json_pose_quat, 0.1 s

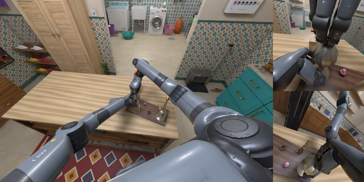R 582 -207 147, 0 1 -100, -53 85 1, 10, tips 17 33 123, 25 60 125, 6 59 124, -14 43 56. L 583 -197 28, -25 -64 -73, -95 29 7, 25, tips 19 -18 123, 26 -75 125, 6 -44 70, -13 -41 62. Base. Camera 118 -26 738, 61 -24 -75, -37 -93 0
{"right": {"position": [0.582, -0.207, 0.147], "rotation": [0.004, -0.278, 0.961, 0.006], "gripper": 0.010, "thumb": [0.017, 0.033, 0.123], "index": [0.025, 0.060, 0.125], "middle": [0.006, 0.059, 0.124], "ring": [-0.014, 0.043, 0.056]}, "left": {"position": [0.583, -0.197, 0.028], "rotation": [0.314, 0.562, -0.740, 0.193], "gripper": 0.025, "thumb": [0.019, -0.018, 0.123], "index": [0.026, -0.075, 0.125], "middle": [0.006, -0.044, 0.070], "ring": [-0.013, -0.041, 0.062]}, "base": [0.000, 0.000, 0.000]}

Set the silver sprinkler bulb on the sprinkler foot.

{"right": {"position": [0.585, -0.208, 0.144], "rotation": [0.002, -0.313, 0.950, 0.007], "gripper": 0.000, "thumb": [0.018, 0.047, 0.118], "index": [0.024, 0.052, 0.122], "middle": [0.006, 0.052, 0.121], "ring": [-0.014, 0.043, 0.057]}, "left": {"position": [0.580, -0.195, 0.015], "rotation": [0.312, 0.567, -0.740, 0.182], "gripper": 0.010, "thumb": [0.017, -0.027, 0.122], "index": [0.025, -0.067, 0.124], "ring": [-0.013, -0.041, 0.063]}}
